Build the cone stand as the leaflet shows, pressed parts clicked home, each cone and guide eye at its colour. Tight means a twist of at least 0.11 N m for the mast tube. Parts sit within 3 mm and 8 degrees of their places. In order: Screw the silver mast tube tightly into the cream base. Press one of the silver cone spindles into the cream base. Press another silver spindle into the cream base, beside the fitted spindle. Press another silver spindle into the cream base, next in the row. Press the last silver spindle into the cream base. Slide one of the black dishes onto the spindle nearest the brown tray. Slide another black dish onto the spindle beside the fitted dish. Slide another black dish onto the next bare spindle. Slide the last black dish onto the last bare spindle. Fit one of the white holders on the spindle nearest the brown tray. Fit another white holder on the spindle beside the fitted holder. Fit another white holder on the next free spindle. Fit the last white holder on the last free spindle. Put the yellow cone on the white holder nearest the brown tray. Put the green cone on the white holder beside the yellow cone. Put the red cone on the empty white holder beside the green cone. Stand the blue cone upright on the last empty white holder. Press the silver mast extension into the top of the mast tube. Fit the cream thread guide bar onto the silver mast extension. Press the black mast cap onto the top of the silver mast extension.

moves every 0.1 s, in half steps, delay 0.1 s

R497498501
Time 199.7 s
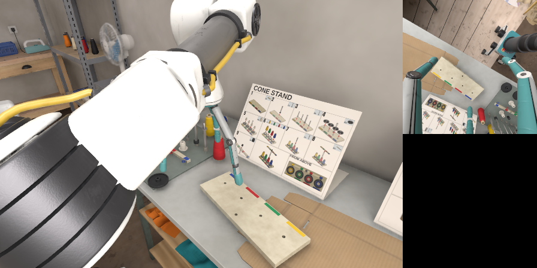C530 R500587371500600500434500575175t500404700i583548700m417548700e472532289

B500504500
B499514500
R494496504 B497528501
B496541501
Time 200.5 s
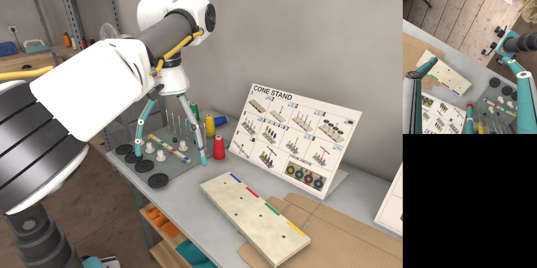C530 R480587390500600500434500575175t500404700i583548700m417548700e455529307

B494555501
B495548501
B497538501
B498527500
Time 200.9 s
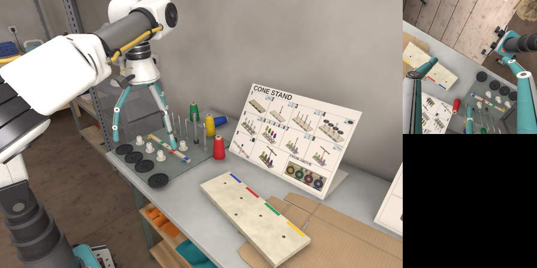C530 R463586407500600500433500575175t500404700i583548700m417548700e437532322

B499513500
hold
hold
hold
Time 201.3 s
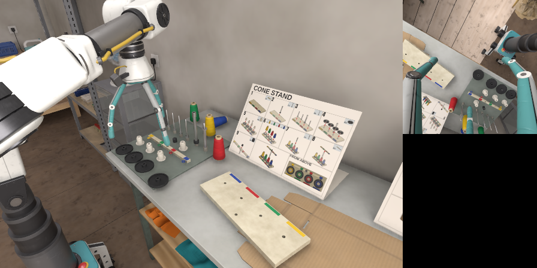C530 R460587410500600500433500575175t500404700i583548700m417548700e433533327

hold
hold
hold
hold
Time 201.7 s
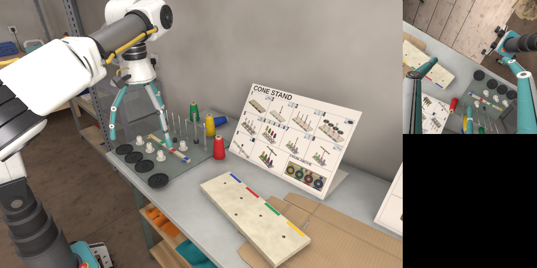C530 R461587409500600500433500575175t500404700i583548700m417548700e433532327

hold
hold
R502498514t500501500i499500500m501500500
R506498529t500507500i494497500m506497500
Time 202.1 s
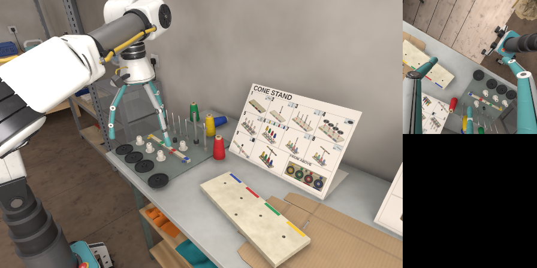C530 R460587410500600500433500575175t500404700i583548700m417548700e432532328

R508498539t500512500i490494500m510494500
R507496541t500511500i490494500m510494500
R504496529t500511500i491494500m509494500
Rt500511500i491494500m509494500
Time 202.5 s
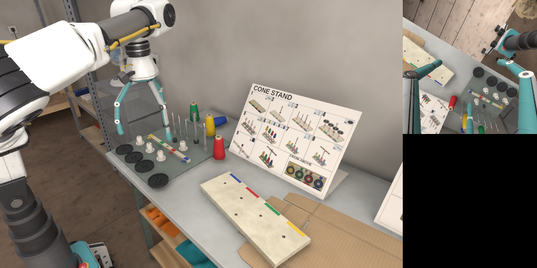C530 R462587416500600499433500575153t500417700i572541700m428541700e433526332

Rt500511500i491495500m509495500
Rt500511500i490495500m510495500
Rt500511500i490495500m510495500
Rt500511500i490495500m510495500
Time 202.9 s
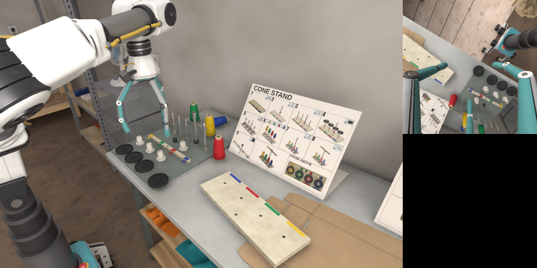C530 R462587417500600500433500575124t500432700i560534700m440534700e433524334

Rt500511500i490494500m510494500
Rt500511500i490494500m510494500
R493496501t500511500i490494500m510494500
Rt500512500i490494500m510494500
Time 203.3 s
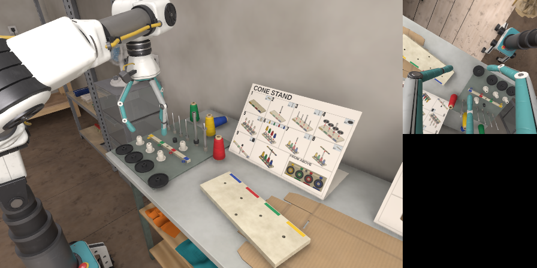C530 R462587417500600500433500575091t500449700i545526700m455526700e433525334

Rt500512500i490494500m510494500
R496496500t500512500i490494500m510494500
Rt500512500i490494500m510494500
Rt500512500i489494500m511494500
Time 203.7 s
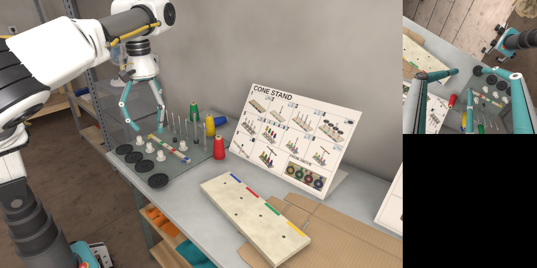C530 R462587417500600500433500575064t500463700i534520700m466520700e433524334

Rt500512500i489494500m511494500
Rt500506500i495497500m505497500
Rt500504500i495497500m505497500
Rt500508498i491494497m509494497
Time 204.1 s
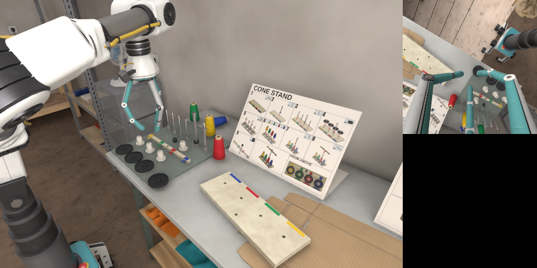C530 R462587417500600500433500575038t500476700i523513700m477513700e433524334

R498496499t500501500i497498500m503498500
R502496496503500499500t500499500
R507496495504498500500
R511496490506498501500
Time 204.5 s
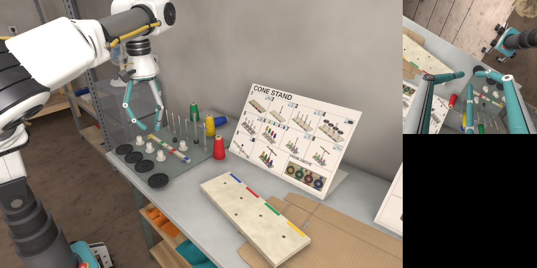C530 R462586417500600501433499575031t500478699i519511700m481511700e433525333

R518494486507496499500e500530478
R522496482509496500500e498536472
R526496477513494500500e497542470
R529498476515494501500e499554464
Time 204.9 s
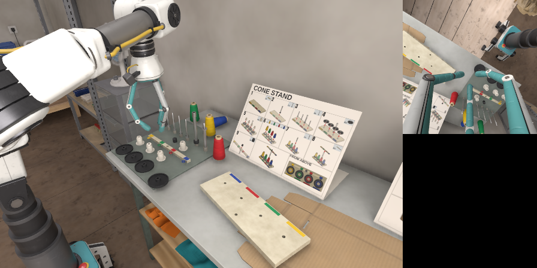C530 R466586415499600506432496573032t500477699i519511700m481511700e433529330

R534500476518492500500e501560465
R536504475518490500500e505568467
R540508477518488500500e508574470
R541512480521484499500e510582474
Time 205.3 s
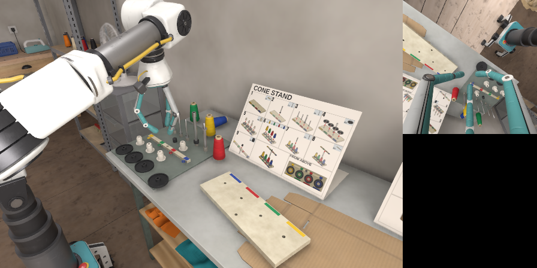C530 R472587411498599516428488568032t500477699i519511700m481511700e433538324

R540516486522482500500e514588480
R541520493523478498500e519588489
R541522502523474498500e525590499
R542526514521472497500e531594508
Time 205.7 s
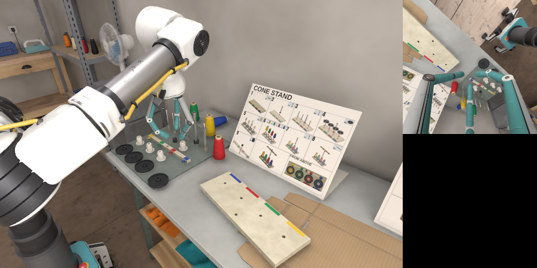C530 R480590409496595529421479557032t500477699i519511700m481511700e435552321

R541528526522468495500e541594522
R538528541523466493500e543592530
R537526553521462492500e548584543
R534522567520458490500e551570556
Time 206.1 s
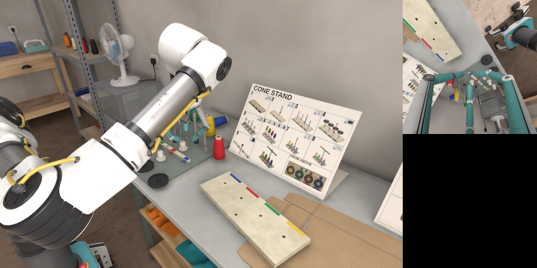C530 R487595414491591541411474538032t500477699i520511700m481511700e441568323

R531516584519454487500e556558569
R526512599519450484500e558546579
R520506611518446482500e559536590
R513504626518438480500e560524602
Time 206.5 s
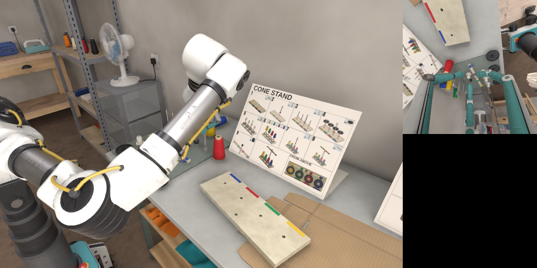C530 R492598429484586548403477509032t500477699i520511700m481511700e451579335

R505504642520428476500e559512613
R499502655520420472500e557498623
R489498661520416467500e552484632
R480490661518414467500e542470633
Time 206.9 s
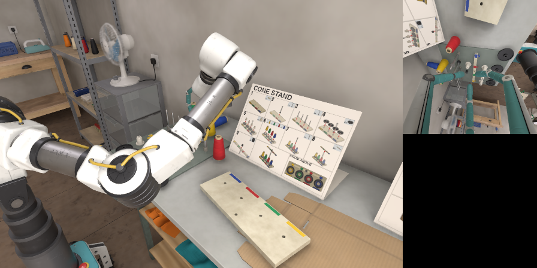C530 R493599454474583549407492465032t500477699i520511700m481511700e461582355

R471488653512420466500e534452632
R466486637505428467500e524440625
R462488617496440471500e514430613
R463488595488450474500e505424605
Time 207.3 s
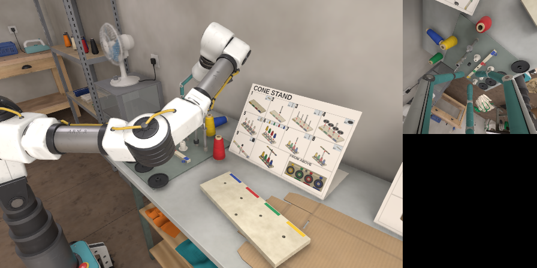C530 R488598479469586540434510426032t500477699i520511700m480511700e468575378

R469486578483460474500e497422594
R474482563482466473500e491420584
R482476551482472473500e484420575
R487472540481474475500e480424570
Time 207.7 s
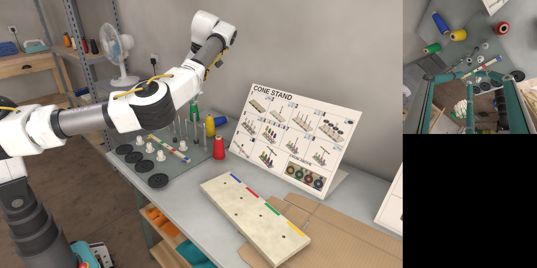C530 R484596491474594524456510411032t500477699i520511700m480511700e468561396

R493470532483478476500e479428563
R499468524483482476500e474432554
R502464519484484477500e472434544
R501464512486486478500e474440541
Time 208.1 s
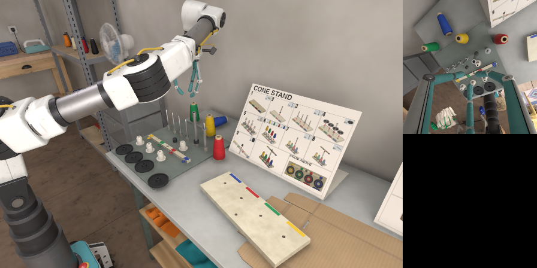C530 R484592496485598511469506405032t500477699i520511700m480511700e464548407

R505466509487490481500e475448534
R506468505489492481500e478458527
R505472503492494485500e481464522
R502476501494496488500
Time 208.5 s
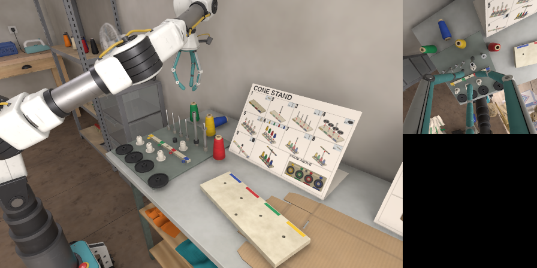C530 R486587497496600503476501403032t500477699i520511700m480511700e460538413

R502482501495498493500
R499488502497498496500
R497494501
hold
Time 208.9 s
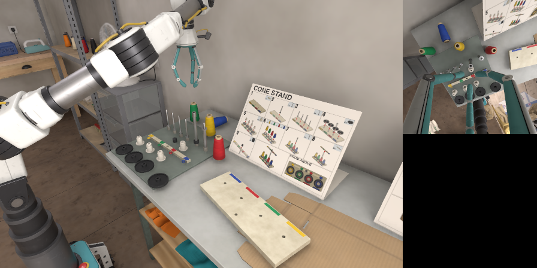C530 R487584497499600500477500403032t500477699i520511700m480511700e457534415

hold
R496512498
R498526499
R498544499
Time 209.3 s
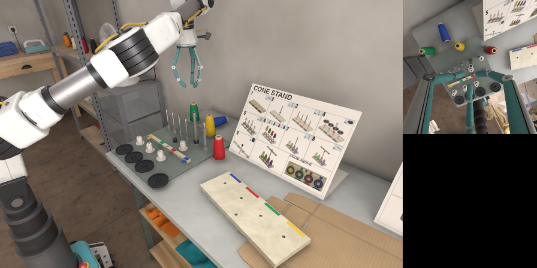C530 R487585497500600500477500403032t500477699i520511700m480511700e458534415

R501552498
R501556498
R501558498501500498500
R499558497
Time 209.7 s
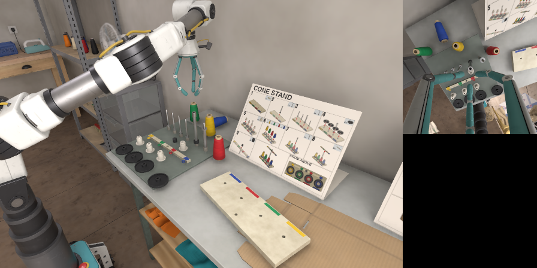C530 R488594497499600500477500403032t500477699i520511700m480511700e460538413

R498558499
R498558499
R501558498
R501558498
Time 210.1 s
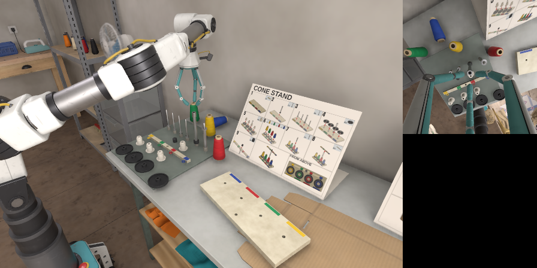C530 R488605496500600500477500403032t500477699i520511700m480511700e462542411

R501554498
R498548499
R496540500e505514498
R496524500e503506499
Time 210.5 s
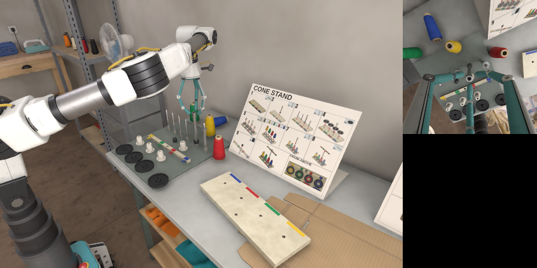C530 R489615496500600500478500403032t500477699i520511700m480511700e463547410

R496510500e500504500
hold
hold
hold
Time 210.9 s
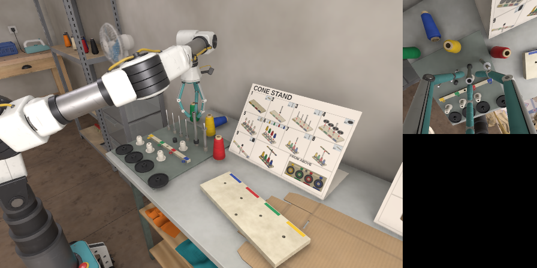C530 R489617496500600500477500403032t500477699i520511700m480511700e464547410

Rt500503500i497498500m503498500
Rt500508500i492496500m508496500
Rt500501500i497499499m503499499
Rt500506498i492495497m508495497
Rt500504500i497498500m504498500
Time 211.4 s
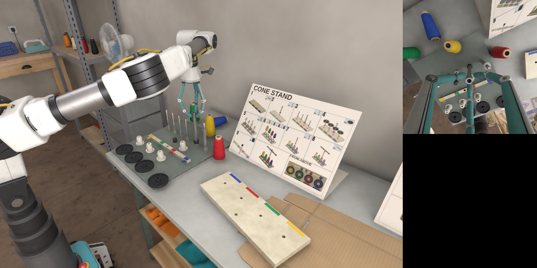C530 R489617496500600500477500403020t500483699i514508700m486508700e464547410

Rt500503501m502498501
Rt500499500i500500501m500500501
Rt500503498i493496497m507496497
Rt500509496i488493494m512493494
